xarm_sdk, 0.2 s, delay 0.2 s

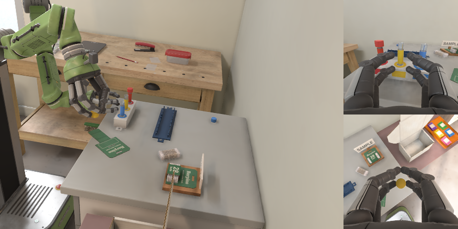R 582 -418 256, 50 -32 -80, -54 -84 0, 0, tips 18 -6 146, 18 7 146, -18 18 146, -18 -18 147. L 518 -29 68, 99 17 1, 17 -99 0, 25, tips 18 20 146, 18 -21 146, -18 -20 146, -18 21 147. Base. Camera 841 -1114 679, -7 87 -50, 98 14 11
right.set_servo_cartesian([582.2, -418.3, 256.0, 179.7, -36.5, -32.4])
right.set_gripper_position(0)
right.move_thumb(18.2, -6.0, 146.0)
right.move_index(18.4, 7.1, 146.0)
right.move_middle(-18.4, 17.9, 146.5)
right.move_ring(-18.4, -17.8, 146.9)
left.set_servo_cartesian([518.5, -28.9, 67.6, -13.4, -89.7, -157.0])
left.set_gripper_position(172)
left.move_thumb(18.4, 20.4, 146.2)
left.move_index(18.4, -21.1, 146.4)
left.move_middle(-18.4, -20.4, 146.4)
left.move_ring(-18.4, 20.5, 146.6)
base.move(0.0, 0.0, 0.0)

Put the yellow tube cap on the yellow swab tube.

right.set_servo_cartesian([583.4, -304.2, 231.7, 179.8, -33.4, -25.2])
right.move_thumb(18.2, -3.3, 145.0)
right.move_index(18.4, 4.0, 144.9)
right.move_middle(-18.4, 11.5, 144.9)
right.move_ring(-18.4, -11.3, 145.1)
left.set_servo_cartesian([518.9, -29.1, 68.0, -17.0, -89.8, -153.4])
left.set_gripper_position(173)
left.move_thumb(18.4, 20.3, 146.3)
left.move_index(18.4, -21.2, 146.3)
left.move_middle(-18.4, -20.4, 146.2)
left.move_ring(-18.4, 20.4, 146.7)
base.move(-0.1, 0.0, 0.0)
